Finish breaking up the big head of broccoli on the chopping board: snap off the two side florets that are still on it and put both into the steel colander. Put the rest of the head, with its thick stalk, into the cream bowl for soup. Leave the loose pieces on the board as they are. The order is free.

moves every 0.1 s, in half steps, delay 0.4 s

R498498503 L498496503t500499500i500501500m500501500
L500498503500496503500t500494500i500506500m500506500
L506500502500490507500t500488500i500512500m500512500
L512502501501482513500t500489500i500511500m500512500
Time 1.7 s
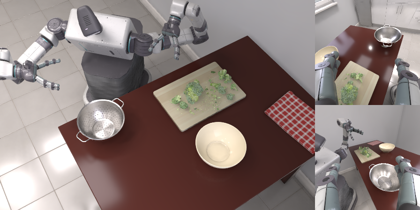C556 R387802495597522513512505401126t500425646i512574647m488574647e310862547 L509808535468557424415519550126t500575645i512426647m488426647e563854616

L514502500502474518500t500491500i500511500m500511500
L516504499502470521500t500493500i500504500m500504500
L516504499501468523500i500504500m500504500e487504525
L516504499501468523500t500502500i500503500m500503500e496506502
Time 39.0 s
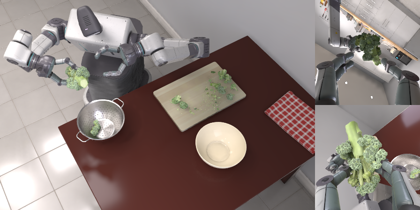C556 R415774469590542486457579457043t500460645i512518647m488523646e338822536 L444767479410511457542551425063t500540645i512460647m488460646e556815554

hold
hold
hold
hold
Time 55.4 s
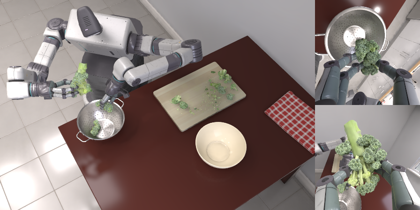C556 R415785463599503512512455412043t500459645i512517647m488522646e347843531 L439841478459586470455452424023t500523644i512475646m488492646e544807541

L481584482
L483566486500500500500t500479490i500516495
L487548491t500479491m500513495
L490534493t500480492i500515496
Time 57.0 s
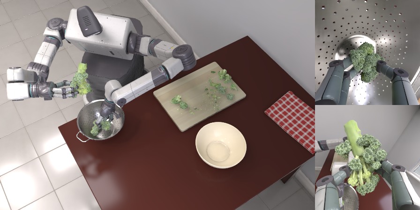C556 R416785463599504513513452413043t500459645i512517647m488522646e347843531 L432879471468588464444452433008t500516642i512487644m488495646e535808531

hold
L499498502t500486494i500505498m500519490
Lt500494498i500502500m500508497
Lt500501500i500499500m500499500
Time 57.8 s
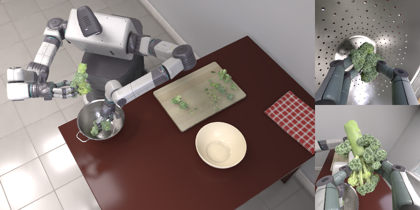C556 R416785463599504513513452413043t500459645i512517647m488522646e347843531 L432879471468588464444452433008t500516642i512487645m488496647e535809531

Lt500513502i500489501m500484499
Lt500519502i500483501m500475499
Lt500515502i500485501m500478500
Lt500508501
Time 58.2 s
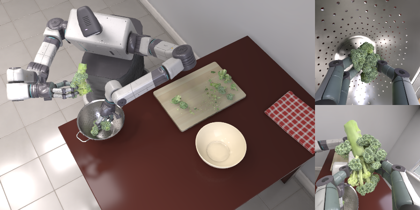C556 R415785462599503512513452413043t500459645i512517647m488522646e347843531 L432879471468588464444452433012t500518643i512485645m488493647e535809530

Lt500501500
Lt500498500
hold
hold
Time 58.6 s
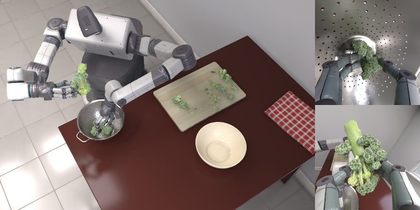C556 R415785463599504513513452413043t500459645i512517647m488522646e347843531 L432879471468588464444452433047t500535645i512470646m488472646e535808531

hold
R498500503 L499496504t500501500i500499500m500498500
R496518502502502501500 L504490508t500506500i500493500m500493500
R496542499502504504500 L508482513t500512500i500488500m500488500
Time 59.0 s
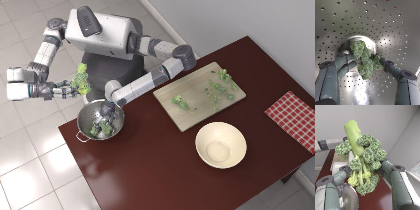C556 R415785463599504513513452413043t500459645i512517647m488522646e347843531 L432879471468588464444452433052t500536645i512466646m488467646e535808531

R495570497502506504500 L511468515t500513500i500487500m500486500
R495584494502508504500 L511454515
R493592493504508505500e479570509 L514430518i500495500m500495500e514498515
R493580495503508507500 L515410520e514496518
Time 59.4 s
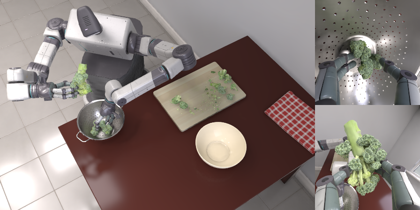C556 R415787463599504512512453413043t500459645i512517647m488522646e346844531 L432878472468588464444452433055t500537645i512464646m488465646e535808531

R496562499504506505500 L517396522500500503500e517494522
R497542500502504504500 L519394521501500508500e517496524
R497522500 L521404512504500518500e527516521
R497506500 L520422499505502528500
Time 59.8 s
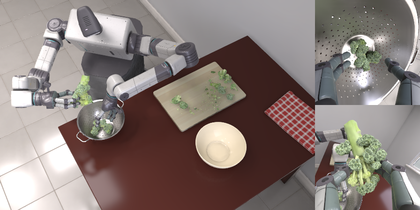C556 R415804460600507507509455411043t500459645i512517647m488522646e343858532 L435870474468588464444452433080t500549645i512452646m488452646e539808535

L517442493507504535500
L516454492506504536500
L513460492507502539500
L513460492505502538500
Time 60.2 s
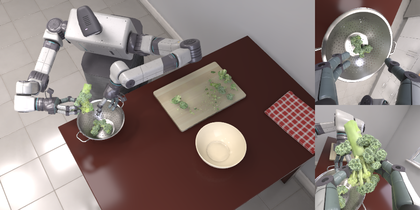C556 R414814460599510504508456410043t500459645i512517647m488522646e340866534 L439849478462586465447449432081t500549645i512451646m488451647e545809541

L513462492505502538500
L514462490505502538500
L514462490505502538500
L513460492507504539500
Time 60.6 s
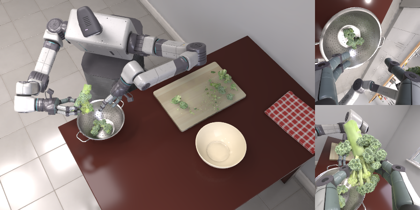C556 R414815459599510504508456410043t500459645i512517647m488522646e340866534 L442838476440574470460440431081t500550645i512451646m488451647e552819545

L511460491507504539500
L511462491506502536500
L511462491505502538500
L512462494507502539500
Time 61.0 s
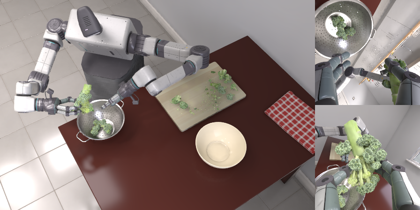C556 R414815459599510504508456410043t500459645i512517647m488522646e340866534 L445830474422557473477434429081t500550645i512451646m488451647e557828549

L512462494507504539500
L506462492505502538500
L484468488504502532500
L460474487503502527500
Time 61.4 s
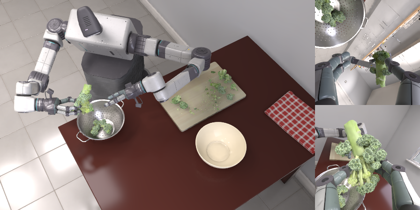C556 R414815459599510504508456410043t500459645i512517647m488522646e340866534 L447822471409535477493433426081t500550645i512451646m488451647e560835551

L449484488503502517500
L456494493
L474496499
L490496503
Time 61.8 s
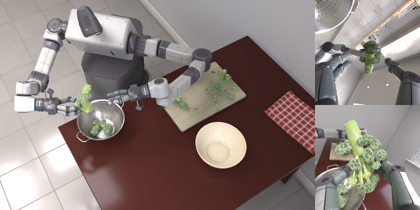C556 R414815459599510504508456410043t500459645i512517647m488522646e340866534 L448815469403511480509437423081t500550645i512451646m488451647e561838552

hold
hold
hold
hold
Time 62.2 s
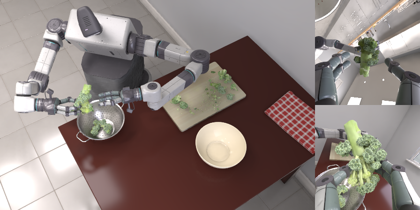C556 R414815459599510504508456410043t500459645i512517647m488522646e340866534 L440813466402504481513438422081t500550645i512451646m488451647e558835547

hold
hold
hold
hold
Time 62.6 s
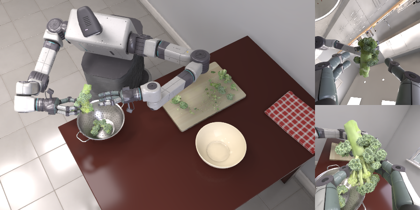C556 R414815459599510504508456410043t500459645i512517647m488522646e340866534 L439813466402504481513438422081t500550645i512451646m488451647e558835547

L498496503
hold
hold
hold
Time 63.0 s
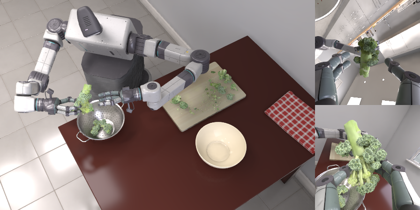C556 R414815459599510504508456410043t500459645i512517647m488522646e340866534 L439813467402504481513438422081t500550645i512451646m488451647e558835547

hold
hold
hold
L479494502500498497500
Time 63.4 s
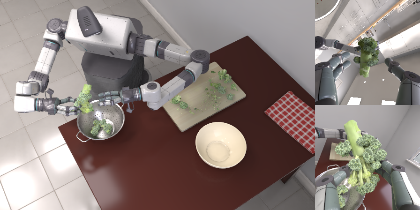C556 R414815459599510504508456410043t500459645i512517647m488522646e340866534 L439813466402504481513438422081t500550645i512451646m488451647e558835547

L458492500499498494500
L448494497499498494500e477480464
L451496497
L459496495500498497500
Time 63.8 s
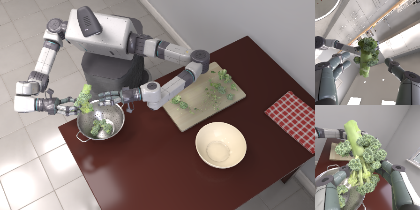C556 R414815459599510504508456410043t500459645i512517647m488522646e340866534 L439813466402504481513438422081t500550645i512451646m488451647e558835547

L465496497
L470498498
L471498499
L483496500
